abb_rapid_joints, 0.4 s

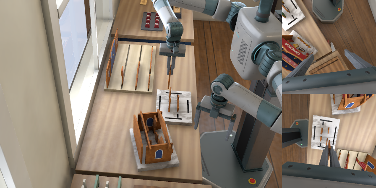R joints 101 20 -94 116 -81 85 19, 481 -18 235, 0 -1 -100, 97 -22 0, 7. L joints 98 84 -84 130 -81 100 -79, 400 446 257, 0 0 -100, -81 58 0, 128. Torso joints 725. Base. Camera 878 1407 1343, -13 -75 -65, -99 15 3
T_ROB_R: MoveAbsJ [101.3,19.9,-94.3,116.3,-80.9,85.5,18.5], vmax, fine, tool0;
T_ROB_R: g_MoveTo 7.1;
T_ROB_L: MoveAbsJ [98.2,84.2,-84.4,130.0,-80.7,99.8,-79.1], vmax, fine, tool0;
T_ROB_L: g_MoveTo 128.0;
Set_torso [725.0];
Set_base [0.0,0.0,0.0];

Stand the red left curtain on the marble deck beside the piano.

T_ROB_R: MoveAbsJ [98.9,4.9,-95.9,109.7,-83.6,82.4,26.8], vmax, fine, tool0;
T_ROB_R: g_MoveTo 0.2;
T_ROB_L: MoveAbsJ [98.3,84.1,-84.4,130.1,-80.7,99.9,-78.9], vmax, fine, tool0;
Set_base [0.0,0.1,0.0];
